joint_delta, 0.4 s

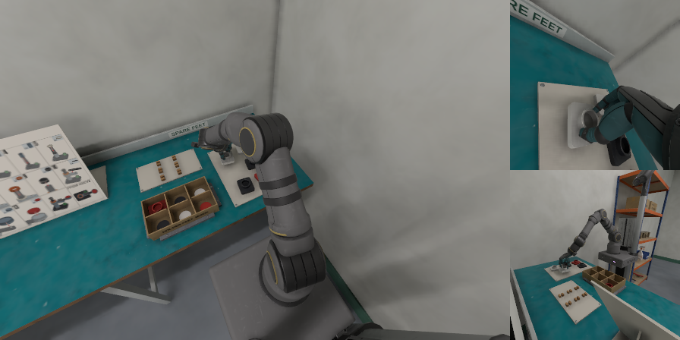R joints 12 40 22 94 110 -45 -77, 578 -32 852, 0 0 -100, 65 -76 0, 19, tips 13 17 104, 12 60 105, 5 37 55. Torso joints 520. Base. Camera 7 124 1485, 54 -28 -79, -46 -89 0

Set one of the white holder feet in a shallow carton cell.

R552384560598525569370485t501520495i503481494m500501498 B500500500
